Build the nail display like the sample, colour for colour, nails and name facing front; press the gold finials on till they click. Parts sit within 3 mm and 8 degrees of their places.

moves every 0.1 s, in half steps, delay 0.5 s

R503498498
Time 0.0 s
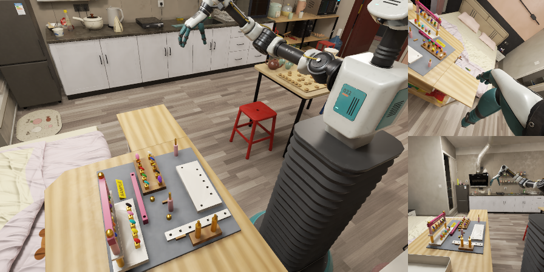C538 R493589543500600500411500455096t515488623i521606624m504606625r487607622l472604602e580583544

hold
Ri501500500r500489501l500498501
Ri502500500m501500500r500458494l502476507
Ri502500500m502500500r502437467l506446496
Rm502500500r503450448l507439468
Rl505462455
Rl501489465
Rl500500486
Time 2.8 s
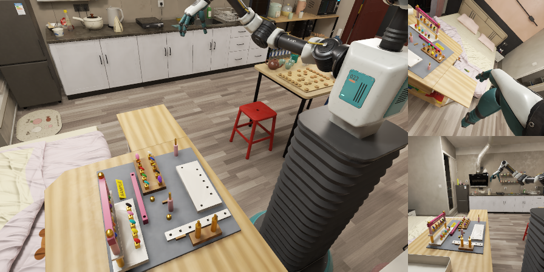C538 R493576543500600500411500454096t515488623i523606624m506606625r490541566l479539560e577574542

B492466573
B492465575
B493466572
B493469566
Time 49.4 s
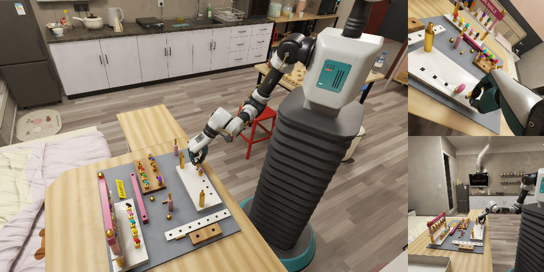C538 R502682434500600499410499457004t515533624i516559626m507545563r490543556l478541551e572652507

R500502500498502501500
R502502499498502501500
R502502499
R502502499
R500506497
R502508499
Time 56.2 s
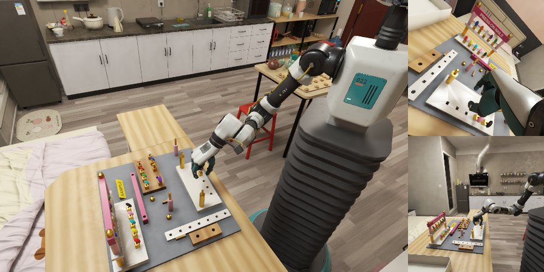C538 R507670407499600499409499458017t515524624i515570626m506543574r490540566l478539560e571646481

R392514496
R418520496
R453518496
R479510496
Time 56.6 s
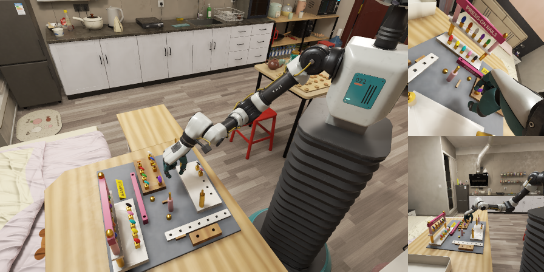C538 R478671406501600500409501458017t515524624i515570626m506543574r490540566l478539560e556638473

R497504500
hold
hold
hold
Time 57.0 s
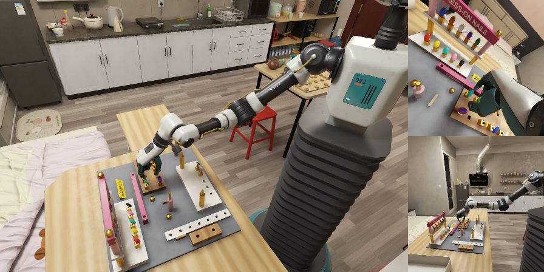C538 R455673406501600499409501458017t515524624i515570626m506543574r490540566l478539560e547630457

hold
hold
hold
R506494501
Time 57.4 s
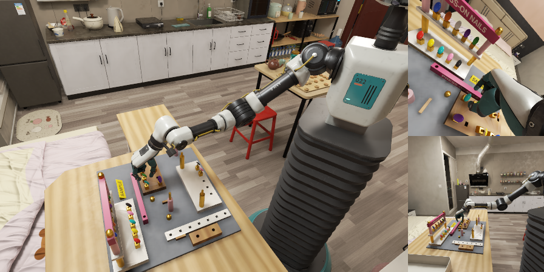C538 R452675406500600499409500458017t515524624i515570626m506543574r490540566l478539560e546628454

hold
R504494502
hold
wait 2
R503506500
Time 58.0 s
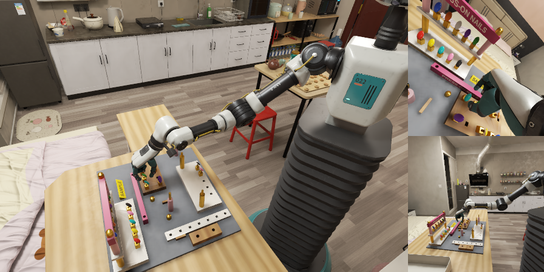C538 R452675406500600500409500458017t515524624i515570626m506543574r490540566l478539560e546629454

R503520500
R503540500502502499500
R503548500
R504544502
R504530502t500504500i500494500
R503514500
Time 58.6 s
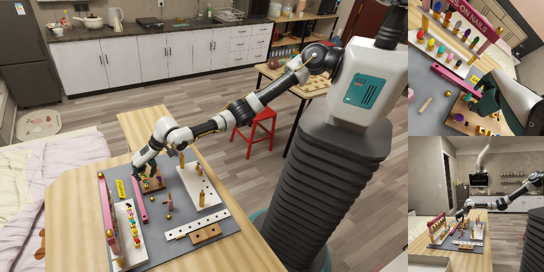C538 R452676406500600500409500458017t515524624i515570626m506543574r490540566l478539560e546629454

R503504500t500504500i500494500
Rt500504500i500494500
Rt500504500i501494500
Rt500504500i501494500m500500501
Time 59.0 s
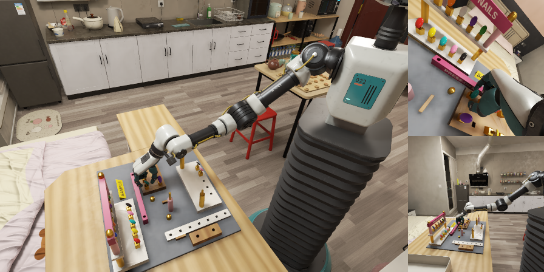C538 R452686406501600500409501459017t515524624i515570626m506543574r490540566l478539560e547629450

Rt500504500i500498499
Rt500501499i500495498
Rt501506498i502490497m500500498r500500499l501500498
Rt501512496i502485495m500500497r500500497
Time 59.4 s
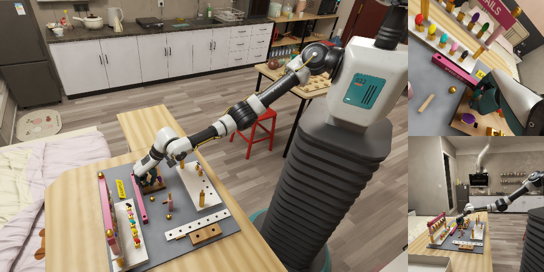C538 R452688406501600500409501459008t515530624i515562626m506543574r490540566l478539560e547629449

R504488502t501514496i502484495m500500497l501500497
R506476501m500500497r500500497
R504452502t501512497m500500497r500500497l501500497
R504426502i503485494m500500497r500500497
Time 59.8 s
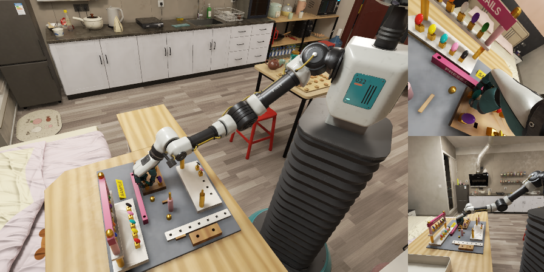C538 R452688406501600500409501459005t515531624i515560626m506543575r490540566l478539560e547629449

R511416504m500500497r500500497l500500498
R522430505t501513496m500500497r500501497l500500498
R544454511
R571476515500498500500t502513496i502486495m500500497r500501498l500501498
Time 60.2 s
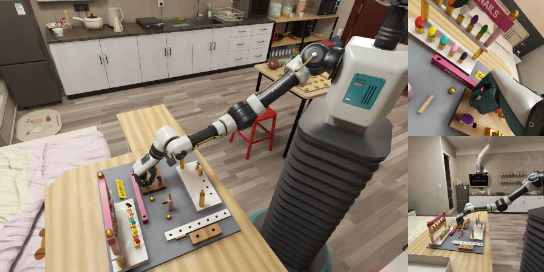C538 R452685406500600500409500459003t515533624i516559626m506544571r490540562l479539557e547629450

R600490523
R621496527
R630496529m500501498r499501499l500501499
R636498530500498497500
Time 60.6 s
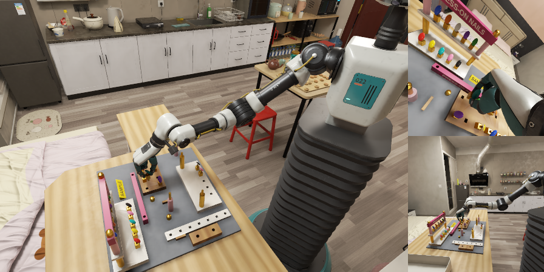C538 R455671407500600500409500459004t515532624i517558625m506544567r490540559l479540554e546629456

R633502529500496497500
R628512526r500502499l500501499
R610526522
R585546517
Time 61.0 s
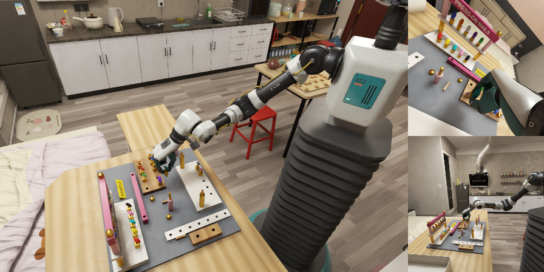C538 R474670411499600500409500458004t515533624i517558626m507544565r490541557l479541552e553635474

R554550510
R528542503
R510524500
R503510498
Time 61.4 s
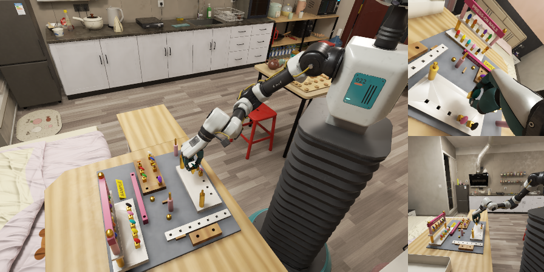C538 R497671416500600501410500457004t515533624i517558626m507545563r490542556l478542551e562635494

hold
R500498497500498500500
hold
hold
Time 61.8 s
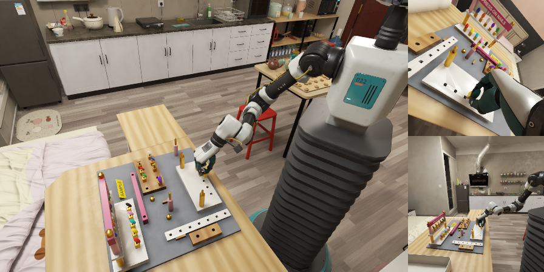C538 R510680418500600500410501457004t515533624i517558626m507545563r490543556l478542551e573640497

hold
hold
R500498497
R499498496
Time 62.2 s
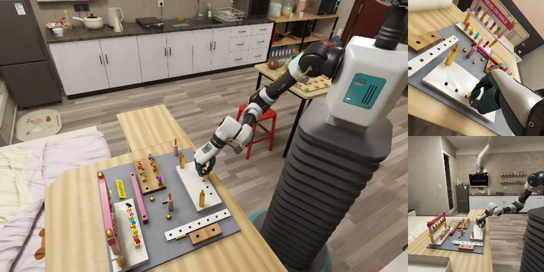C538 R510681418501600500410501456004t515533624i517558626m507545563r490543556l478542551e574641497

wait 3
R502498499
R502500499498502501500
R500502500496504501500t503512496
R500504500494506502500
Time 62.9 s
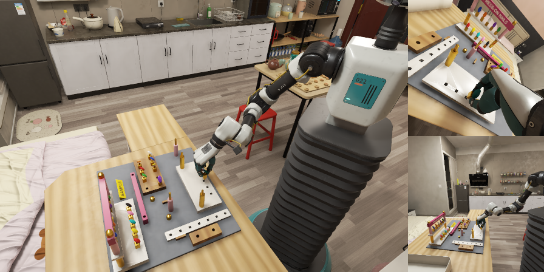C538 R510681418501600500410501456004t515533624i517558626m507545563r490543556l478542551e574641497

R500504500494506502500
R502504499
R502502499
R502504499
R502508499
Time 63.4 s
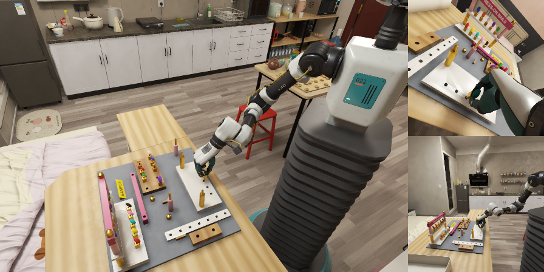C538 R509682418500600498410500457004t516533624i517558626m507545563r490543556l478542551e575641497

R502510499
R502510499498500501500
R500510497
R502510499
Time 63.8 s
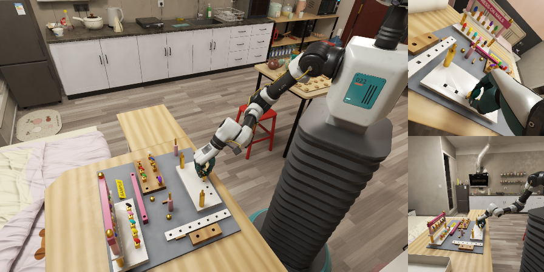C538 R509683418499600496409498459004t517533624i517558626m507545563r490543556l478542551e576641498

R500510497
R502510499
hold
hold
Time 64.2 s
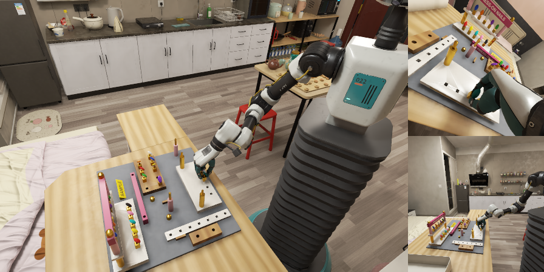C538 R509685418499600496409497459004t517533624i517558626m507545563r490543556l478542551e577642497

Rt501509497i501489496
Rt500503499i500496499
Rt500499500i500501500
Rt500497500i500503500
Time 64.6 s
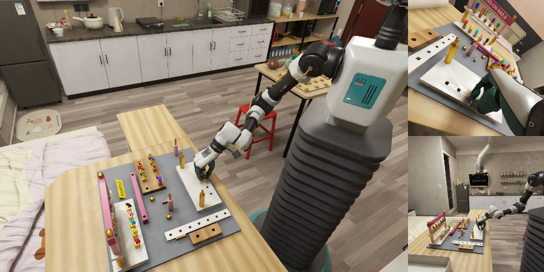C538 R509687418499600496409497459004t517532624i517558626m507545563r490543556l478542551e578643496

Rt500495500i500505500
Rt499491500i499511499m500500502r500498504l501498503
Rt499495501i499509500m500499507r500499503l501497504
Ri499505500m500500506r500498507l500499504
R500496497m500500506r500500504l500499502
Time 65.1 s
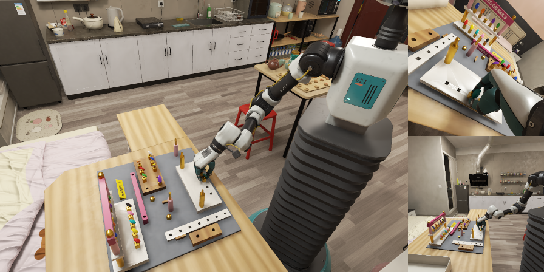C538 R509687418499600496409497459006t516531624i516560626m507545563r490543556l478542551e578643496

R500484497m500500505r500499503l500500502
R500468497m500499504r500500503
R502446499m500500502l500500502
R499434498m500500501r500500502
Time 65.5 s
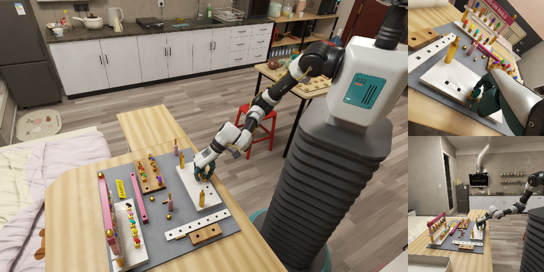C538 R509688418499600496409497459018t516524624i516570625m507544568r490542559l479540554e579643496

R487442500r500500502l500500502
R470460501502500499500r500499501l501500502
R438482503
R408492504503500500500
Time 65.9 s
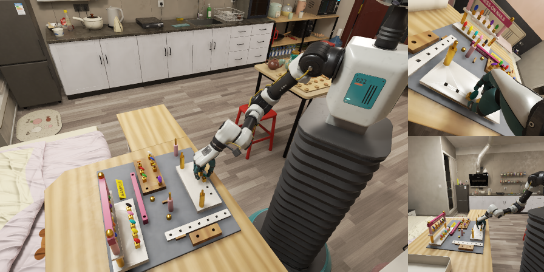C538 R509684418499600496409497459018t516524625i515570626m507543573r490541564l478540556e577642497

R381498508503498500500
R367496509503498500500
R359496510
R359496510503500500500
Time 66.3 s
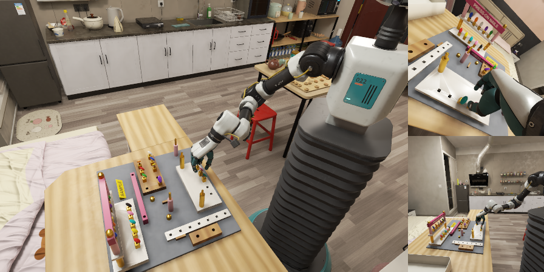C538 R505674419499600496409498459018t516524625i515570626m507544574r490540566l478540559e568635501

R367498509
R374496508503498500500
R391498508
R413498506502498503500
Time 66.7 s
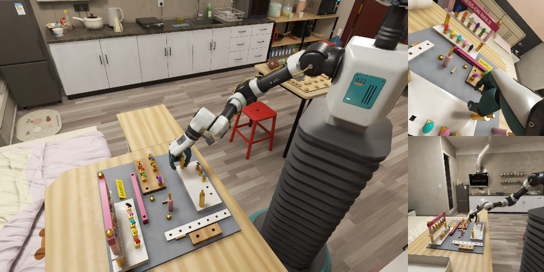C538 R481674421500600498409499459018t516524625i515570626m507544574r490540566l479540559e556629497

R444502504
R473504501
R494504499
R502500499
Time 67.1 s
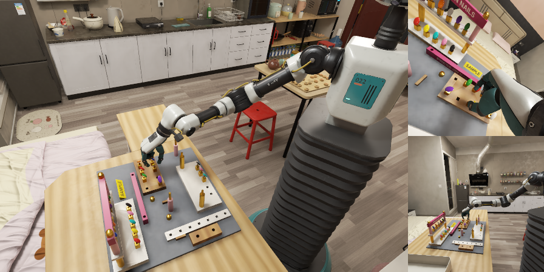C538 R454674424501600499409501458018t515524625i515570626m507544574r490540566l479540559e547628478

hold
hold
hold
hold
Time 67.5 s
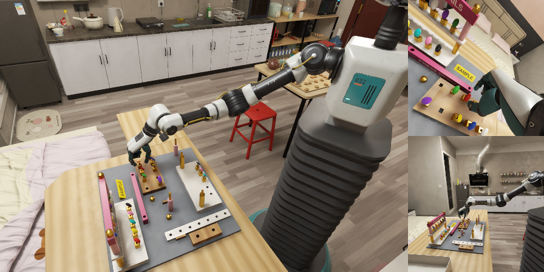C538 R443675425500600500409500457018t515524625i515570626m507544574r490540566l479540559e541623464

R504494502
R505494503
hold
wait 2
R506506501500502500500
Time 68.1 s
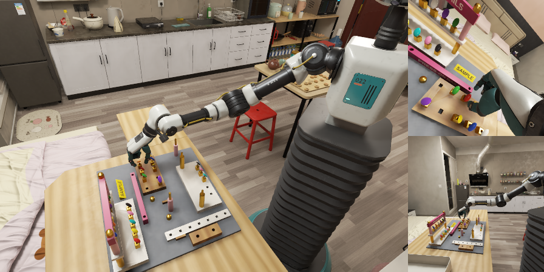C538 R443675424500600500409500457018t515524625i515570626m507544574r490540566l479540559e541623463

R506520501
R506538501500502500500
R503548500500502500500
R503546500
R502530499t500506500i500495500
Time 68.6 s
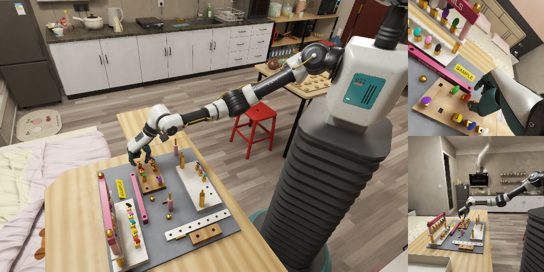C538 R443675425500600500410500457018t515524625i515570626m507544574r490540566l479540559e541623464

R504514499
Rt500505500i500494500
Rt499505500i500494500
Rt499504500i500494500
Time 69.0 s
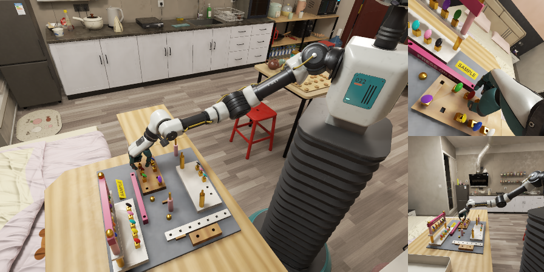C538 R444683425500600500409500459018t515524625i515570626m507544574r490540566l479540559e542624460

Rt500505500i501494500
Rt500501499i500498499
R504496502t501506498i501493498m500500499r500500499
Rt501512496i502488496m500500497r500500497l500500497
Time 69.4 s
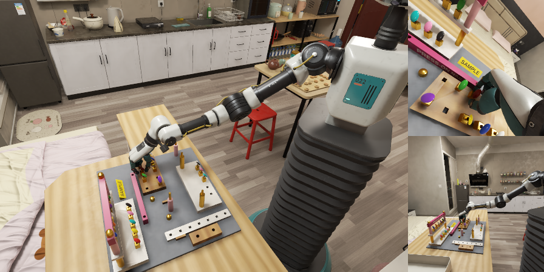C538 R444688425500600500409500459010t516529625i515565626m507544574r490540566l479540559e542624457

Rt501515495i502485495
R506486501m500500497r500500497
R506474501m500500497r500500497l501501498
R504454502i503485495m500500497l501501498
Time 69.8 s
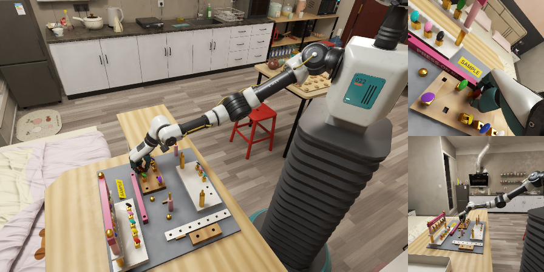C538 R444687425500600500409500459005t515532625i516561626m507544574r490540566l479540559e542624457

R504434502m500500497r500500497l501501498
R512432498m500500497r500500497l500500498
R523448494
R548472487t502513496m500500497r500501498l500500498
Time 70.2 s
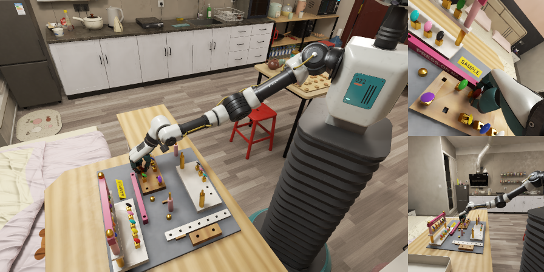C538 R444687425500600500409500459003t515534624i515560626m507544571r490540563l479540557e542624457

R577486477
R606494469
R627496463500498500500m500501498r499501499l500501499
R635496461
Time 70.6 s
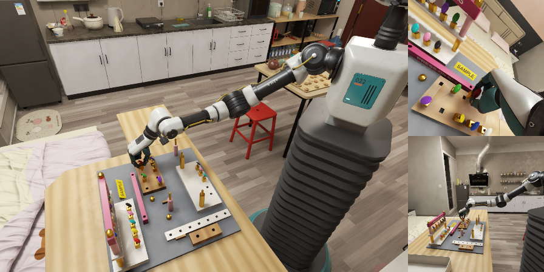C538 R444677425500600500409500459003t515534624i517560626m507544567r490540559l479541554e542624463

R638498459
R640498458500498497500r500501499
R642500456
R634500457
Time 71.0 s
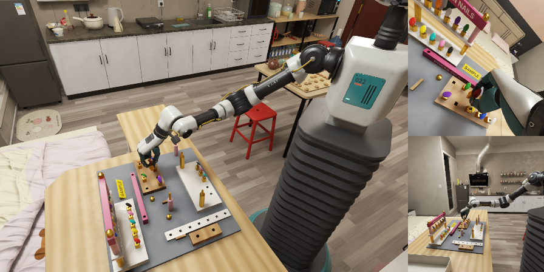C538 R454674421500600500409500459003t515534624i517560626m507544564r491541558l479541552e547629475

R630500458499498498500
R614508463
R593524472502498499500
R559534481502498499500
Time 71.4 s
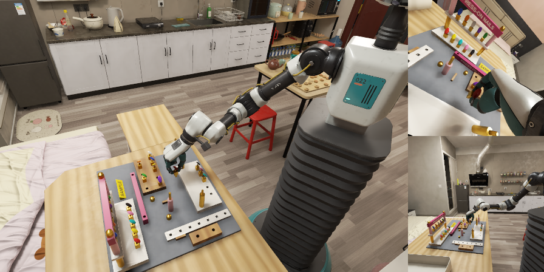C538 R481673413499600500409499458003t515534624i517560626m507545563r490541557l478542551e559637483

R530532489t503513496r500501499
R512524496
R504512499
hold
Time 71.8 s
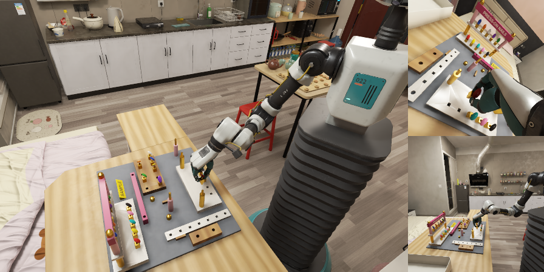C538 R509674404500600500410500457003t515534624i517560626m507545563r490542556l478542551e578649477

hold
hold
hold
hold
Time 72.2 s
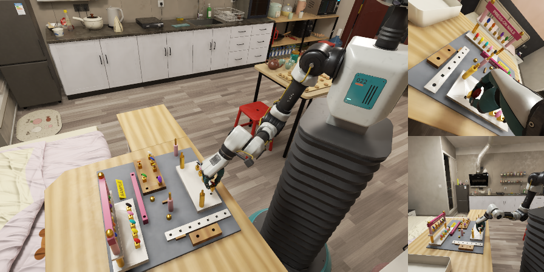C538 R517680402500600500410500457003t516534624i517560626m507545563r490543556l478542551e588653472

R499498496
hold
hold
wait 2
R501500502500500503500
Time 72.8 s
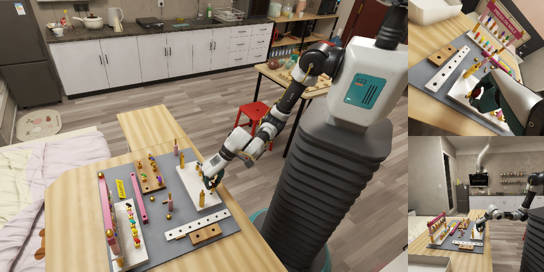C538 R518681402501600500410501456003t516534624i517560626m507545563r490543556l478542551e588654472

R501502502498502507500
R503504500497502510500
R503504500
R503502500499500506500
R500502500
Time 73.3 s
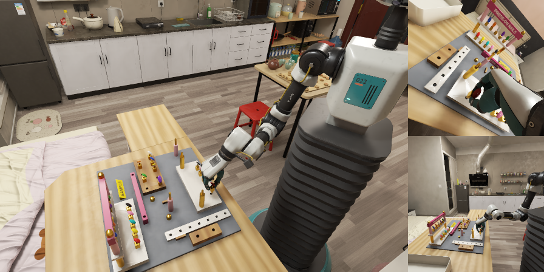C538 R517681401500600500410500456003t516534624i517560626m507545563r490543556l478542551e588654472

R502504499
R502508499
R502510499
R503510500
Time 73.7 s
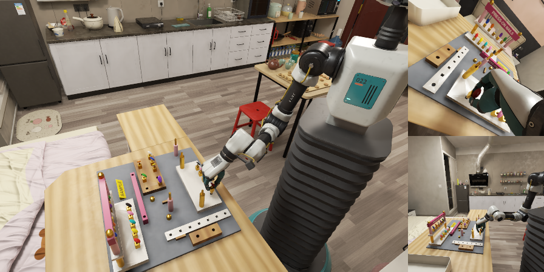C538 R517682402496600499410496457003t516534624i517560626m507545563r490543556l478542551e591654472

R503510500
R502510499
R500510497
R502508499
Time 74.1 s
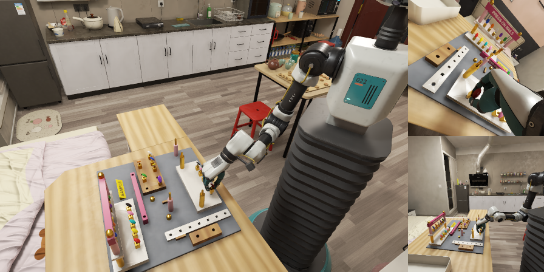C538 R517684402494600499410495457003t516534624i517560626m507545563r490543556l478542551e592654473

R502504499
hold
hold
Rt501506498i500492497
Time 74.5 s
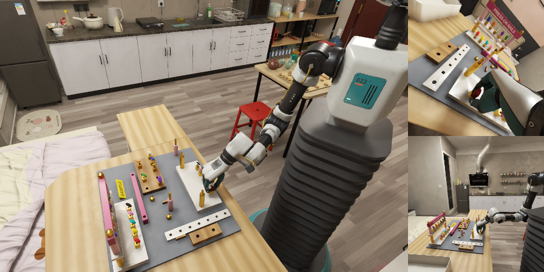C538 R517687402494600499410495457003t516534624i517560626m507545563r490543556l478542551e593654473

Rt501500500i500499500
Rt500498500i500502500
Rt500496500i500504500
Rt500491500i500509500m500500502r500499502l500499501
Rt499492500i499509499m500497504r500498506l500498504
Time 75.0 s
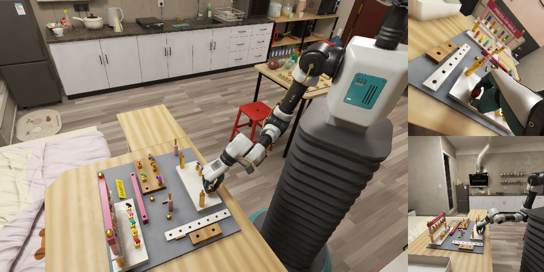C538 R517687402494600499410494457003t516534624i517560626m507545563r490543556l478542551e593654473

Rt499495500i499505499m500498507r500499504l500499503
Ri499501500m499499507r500498504l501499505
R502490499m499501506r500499505l501499504
R502478499m500500502l501499504
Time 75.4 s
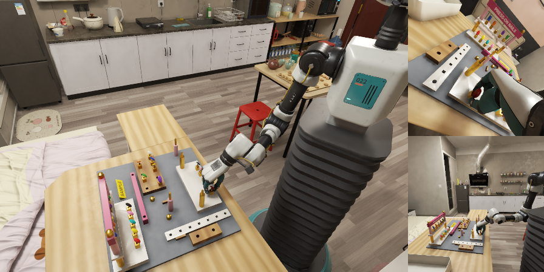C538 R517688402494600499410494457006t516532624i516562626m507545563r490543556l478542551e593654473

R502458499m500500502l500500502
R502438499m500500502r500500502l500500501
R502438499l500500501
R502456499
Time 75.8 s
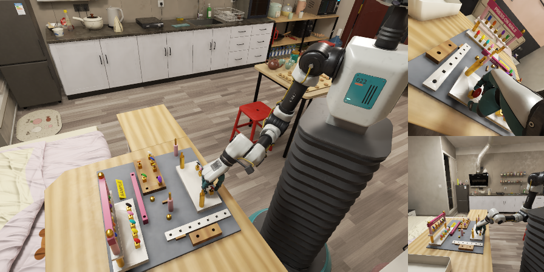C538 R517688402495600499410495457017t515524624i515570625m507543570r490541561l478540555e593654473

R502480499m500501501
R502490499
hold
hold
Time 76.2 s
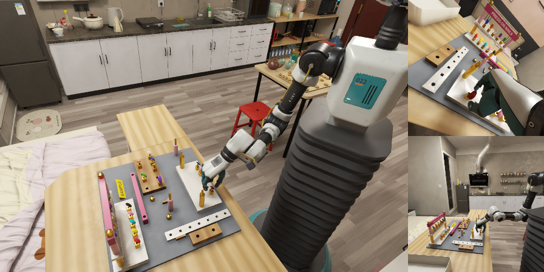C538 R517683402494600499410494457018t515524624i515570626m506543572r490540565l479539559e591654473

hold
Rt500499501i500501501m500500501
Rt500492502i501510502m499501512
Rt500479502i502522501m498511532
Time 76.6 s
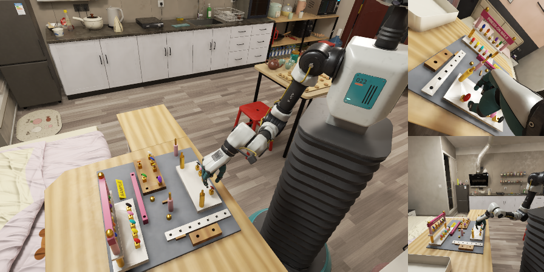C538 R517675402494600499410495457018t515524624i515570626m506543574r490540566l479539560e589654473

Rt500470499i505528499m498539546
Rt500473497i504523497m498560536
Ri506514497m502548517
Rm503527502
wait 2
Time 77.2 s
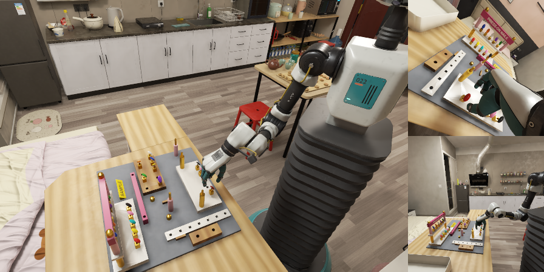C538 R517675402494600499410495457033t515515626i516581628m505545589r490540566l479539560e589654473

R502484499t500511501i501488500m500489500
R502468496
R502448493500494500500t500514501i500489500m500488500
R507438489500484500500t500512500i500489500m500488500
